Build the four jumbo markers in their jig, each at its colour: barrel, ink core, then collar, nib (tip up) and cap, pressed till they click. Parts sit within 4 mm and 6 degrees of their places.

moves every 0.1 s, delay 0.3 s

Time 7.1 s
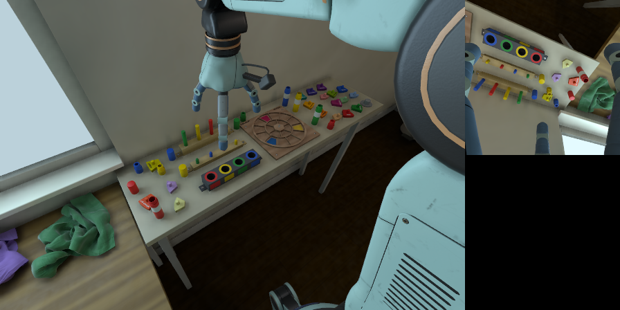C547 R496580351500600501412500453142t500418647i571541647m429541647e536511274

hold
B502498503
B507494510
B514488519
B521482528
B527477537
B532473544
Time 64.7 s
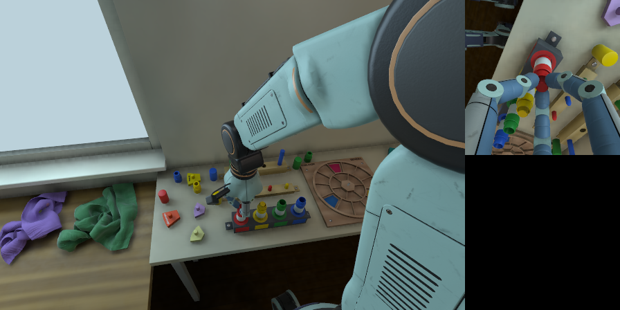C547 R506637329500600498486502599010t500487646i511506646m489506646e534512277

R500499500t500497500i503502500m497502500
R499497501t500495500i504503500m496503500
R499490504t500492500i508505500m493504500
R499483510t500494500i506504500
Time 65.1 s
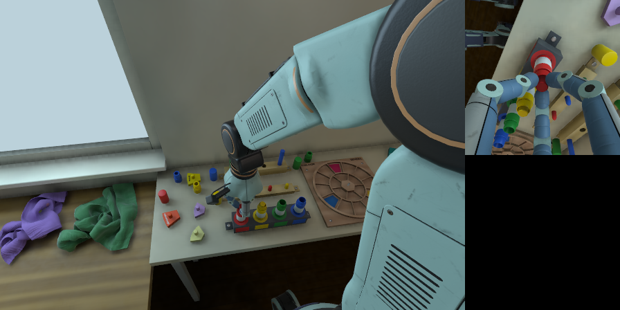C547 R506637329500600498486502599012t500486647i512506647m488507647e534512277

R497481525t500497500
R494482540m499501500
R492488548
R492492552501500500500
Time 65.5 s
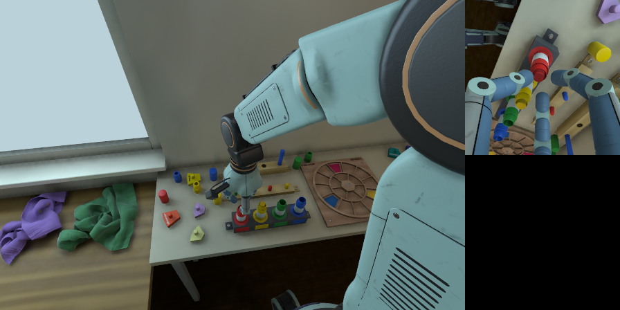C547 R505633331500600498486502599027t500478647i518511647m482510647e535511276

R493496552
R493500551
R493505547501500500500
R494509540
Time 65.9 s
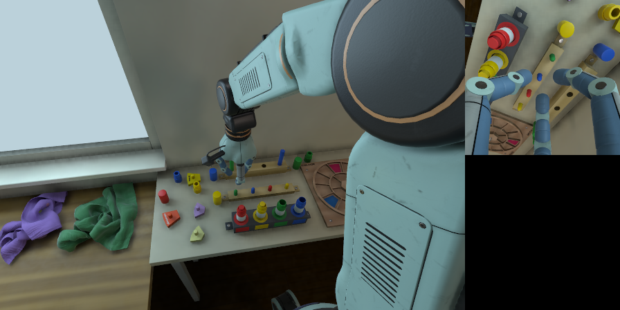C547 R503627348500600498486502599029t500477647i520511647m481511647e531515286

R496512528502500500500
R498512515
R499508506
hold
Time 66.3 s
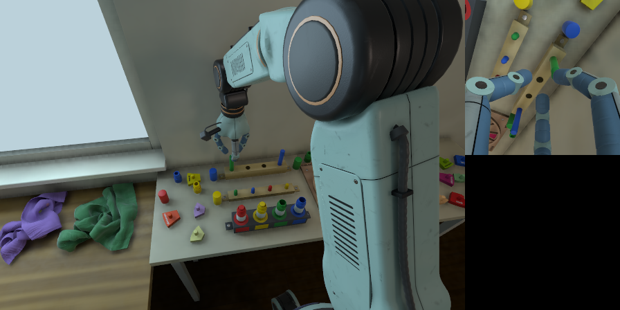C547 R500628372500600498485502599029t500477647i520512647m481511647e526524302

hold
hold
hold
hold
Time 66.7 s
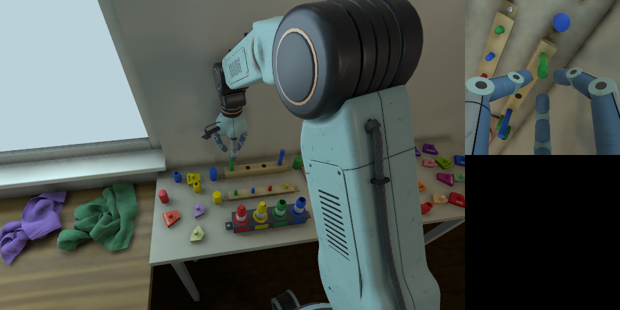C547 R499632376500600500486500599029t500477647i520512647m481511647e525526305

R500503500
R499507500
R499511499
R500512499
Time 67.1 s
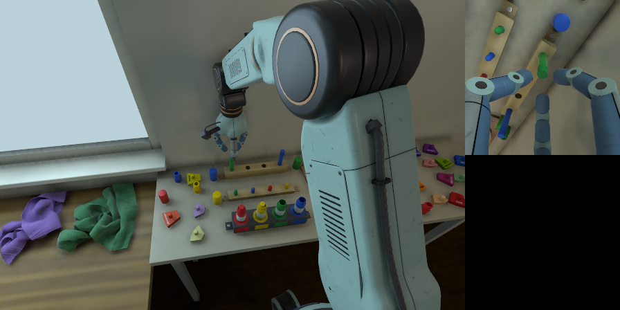C547 R499632376500600500486500599029t500477647i520512647m481511647e525526305

R500511500
R500509500t500505500i495497500m505497500
R500506500
R500503500t500505500i495497500m505497500
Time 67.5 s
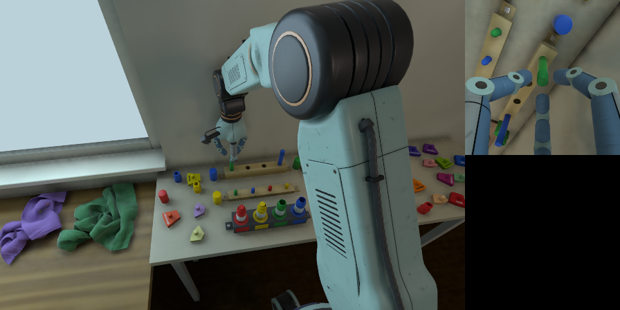C547 R499637376500600500486500599029t500477647i520512647m481511647e525527307

Rt500505500i495497500m505497500
Rt500505500i495497500m505497500
Rt500505500i495497500m505497500
Rt500501500m501499499
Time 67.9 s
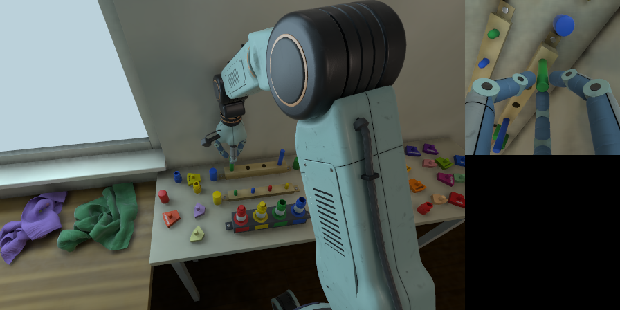C547 R499639376500600500486500599018t500483647i515509647m485508647e524528308

Rt500503498i495497497m505497497
Rt500506496i491495494m510495494
R500499500t500509495i489493493m513493493
R500491500
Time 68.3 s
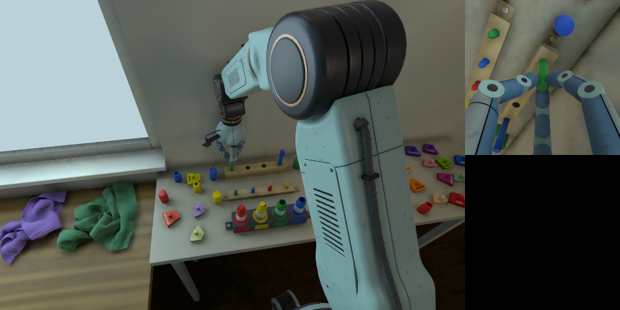C547 R499639376500600500486500599012t500486647i512507648m488507648e524528308

R501480500m511494494
R504469496i489494494
R509464489
R517467479
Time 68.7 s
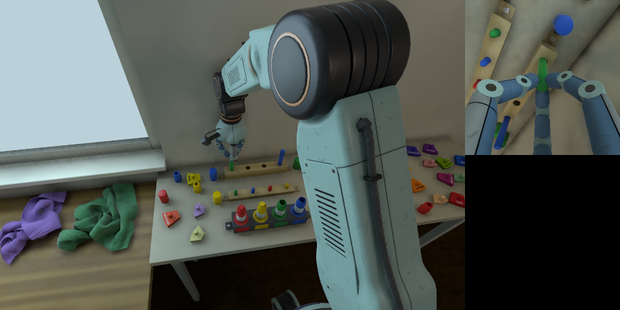C547 R499636376500600500486500599010t500487646i511506647m489506646e524528307

R524473471
R528479467
R530483465
R531485464500500499500
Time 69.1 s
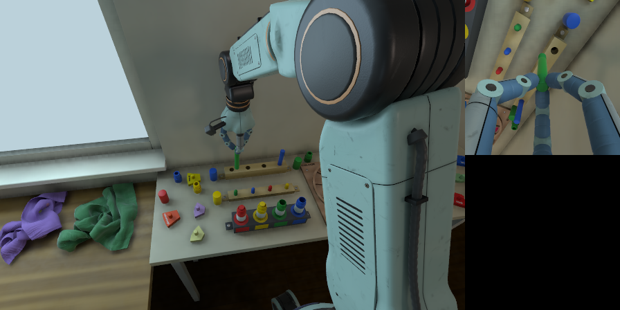C547 R504622369500600501485499599010t500487646i511506647m489506646e529521298

R531486463
R531488463
R531491463499500499500
R529495466
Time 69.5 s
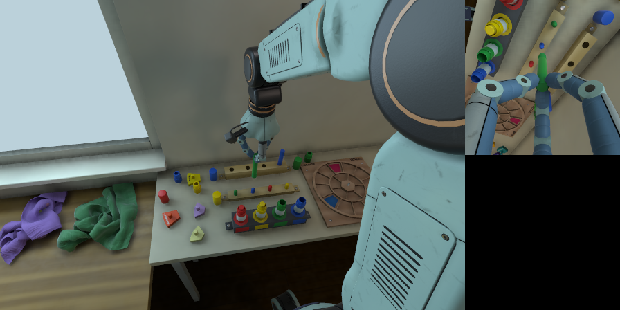C547 R518614354500600501485499599010t500487646i511506647m489506646e536512280

R525498471
R518503479
R510507488
R504506495
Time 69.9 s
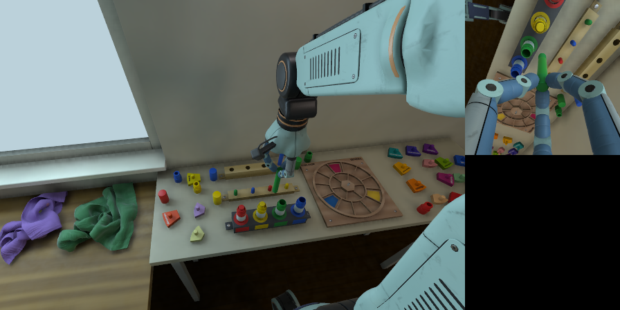C547 R531611338500600501485499599010t500487646i511506647m489506646e540508263

hold
R500500500500500499500
hold
hold
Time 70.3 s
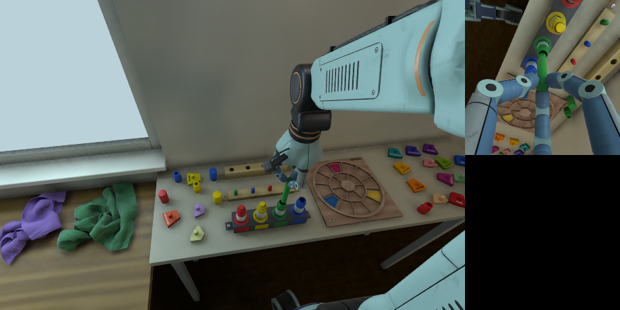C547 R535613333501600501485499599010t500487646i511506647m489506646e541508257

R501502502499500502500
R501505503499500503500
R501507502
R500509500
